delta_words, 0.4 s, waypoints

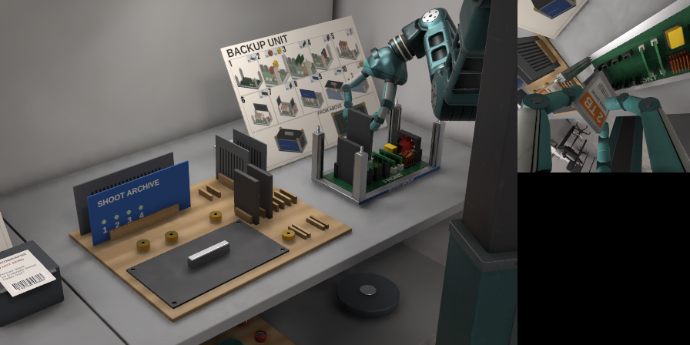R 233 665 1522, -33 90 -27, 90 21 -38, 52, tips 0 -45 152, 10 6 143, -41 24 152. Base. Camera 816, 0 46 89, 100 1 0

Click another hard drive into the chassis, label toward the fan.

R down 12 tipaway 0 close 16t500529492i500500500m538482486
